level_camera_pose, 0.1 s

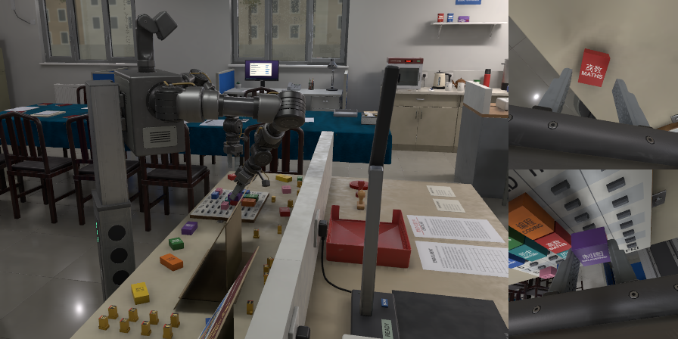R -76 599 1728, -48 85 22, -40 0 -91, 37. L -104 617 2193, 0 100 0, 55 0 -84, 54. Base. Camera 678, 0 28 96, 100 0 0
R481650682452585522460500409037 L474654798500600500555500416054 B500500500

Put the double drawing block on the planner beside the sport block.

R478652673449585513476500403028
